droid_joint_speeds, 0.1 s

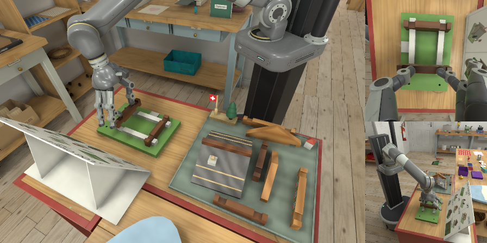R joints 24 59 33 61 -43 88 -55, 727 -37 114, -14 21 -97, 85 53 0, 52, tips 0 -39 175, 30 101 174, 0 36 178, -30 101 174. Torso joints 752. Camera 817 610 633, -32 -62 -71, -86 51 -5

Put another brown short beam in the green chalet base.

[0.00, 0.08, -0.03, -0.03, 0.01, -0.06, 0.03, 0.75, 0.000, 0.000, 0.000, 0.000, 0.000, 0.000, 0.000, 0.000, 0.000, 0.000, 0.000, 0.000, 0.001]
